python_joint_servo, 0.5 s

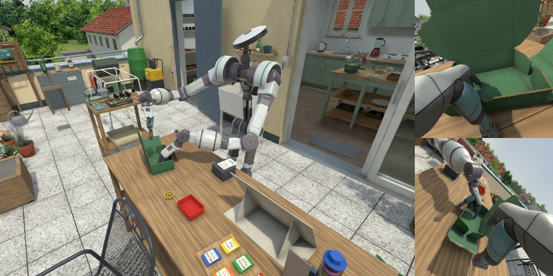R joints 32 55 -15 93 90 -71 -59, 657 -408 185, 21 6 -97, 39 91 14, 52, tips 22 6 153, 22 102 154, 9 54 93. L joints 45 10 -53 85 21 -64 52, 698 -161 17, -7 -29 -95, -99 13 3, 85, tips 21 13 152, 22 -131 152, 9 -55 93. Torso joints 568. Base. Camera 1408 970 934, -62 -62 -49, -70 72 -2
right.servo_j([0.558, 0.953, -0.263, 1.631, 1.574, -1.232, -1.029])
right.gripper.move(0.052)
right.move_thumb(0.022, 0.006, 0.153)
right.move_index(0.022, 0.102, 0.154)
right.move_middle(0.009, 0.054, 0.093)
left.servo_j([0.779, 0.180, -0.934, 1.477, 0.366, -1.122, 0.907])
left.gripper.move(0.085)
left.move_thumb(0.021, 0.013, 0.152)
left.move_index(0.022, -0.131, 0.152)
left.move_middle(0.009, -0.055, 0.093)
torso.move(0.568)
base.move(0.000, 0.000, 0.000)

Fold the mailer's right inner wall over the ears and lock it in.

right.servo_j([0.453, 0.993, -0.184, 1.549, 1.665, -1.224, -1.189])
right.gripper.move(0.023)
right.move_thumb(0.022, 0.026, 0.153)
right.move_index(0.023, 0.081, 0.155)
right.move_middle(0.008, 0.054, 0.093)
left.servo_j([0.799, 0.163, -0.938, 1.426, 0.430, -1.154, 0.872])
left.gripper.move(0.070)
left.move_index(0.023, -0.122, 0.155)
torso.move(0.566)
